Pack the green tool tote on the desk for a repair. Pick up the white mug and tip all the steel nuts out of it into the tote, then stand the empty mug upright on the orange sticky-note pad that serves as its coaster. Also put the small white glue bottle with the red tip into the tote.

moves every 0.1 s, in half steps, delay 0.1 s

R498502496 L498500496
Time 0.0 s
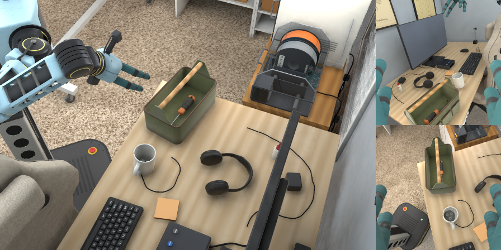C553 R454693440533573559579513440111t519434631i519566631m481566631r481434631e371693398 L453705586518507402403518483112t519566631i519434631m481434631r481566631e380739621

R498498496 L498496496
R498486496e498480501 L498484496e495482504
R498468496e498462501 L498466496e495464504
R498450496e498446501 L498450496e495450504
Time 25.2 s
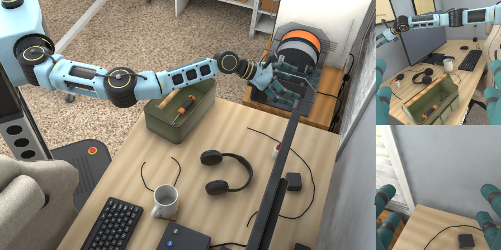C553 R575729456592538492491500400094t519445631i519555631m481555631r481445631e450715440 L453716586518507402403518483112t519566631i519434631m481434631r481566631e379749620

R500548496e502544506 L498548496e497546503
R501548497e503544507 L498548496e497546503
R501546497e503544507 L498546496e498544505
R501546497e502544506 L498546496e498544505
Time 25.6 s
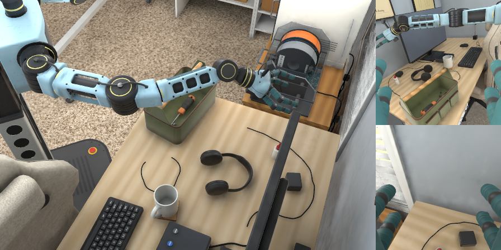C553 R575737456592539492491500400094t519445631i519555631m481555631r481445631e450723440 L453724586518507402403518483112t519566631i519434631m481434631r481566631e379757620

R500548496e502544506 L498546496e498546505
R500554496e502548506 L498552496e497550503
R500554496e502550506 L498552496e497550503
R499552498e502550506 L498552496e497550503
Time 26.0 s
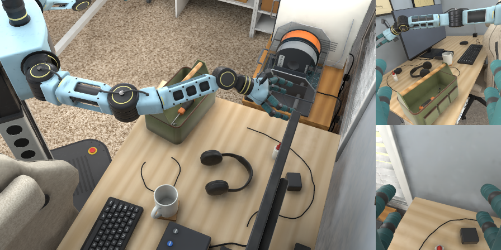C553 R575746456592538492491500400094t519445631i519555631m481555631r481445631e450732440 L453733586518507402403518483112t519566631i519434631m481434631r481566631e379765621

R499554498e502550506 L498552496e497550503
R499552498e502548506 L498552496e497550503
R500552496e502548506 L498550496e497548503
R500548496e502546506 L498548496e497548503
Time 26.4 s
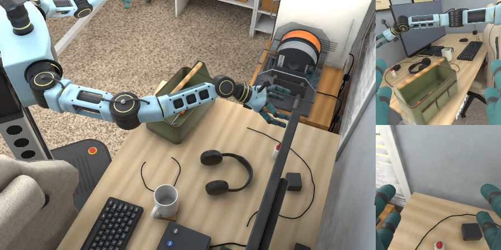C553 R574755456592539492491500400094t519445631i519555631m481555631r481445631e450741440 L453742586518507402403518483112t519566631i519434631m481434631r481566631e379775621

R501552497e502548506 L498552496e497548503
R501550497e502546506 L498550496e497548503
R501552497e502546506 L499552498e497548503
R499550498e502546504 L499548498e499548503
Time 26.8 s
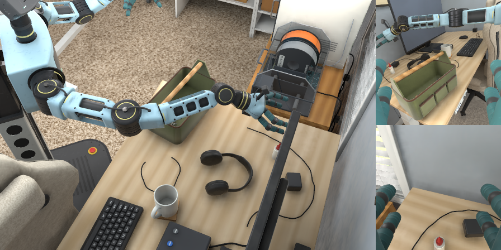C553 R575764456592539492491500400094t519445631i519555631m481555631r481445631e450750440 L453751586518507402403518483112t519566631i519434631m481434631r481566631e379783621

R499554498e502548504 L498552496e497550503
R500554496e502550504 L498552496e497550503
R500552496e502550506 L498552496e497550503
R501552497e502548506 L498550496e499550503
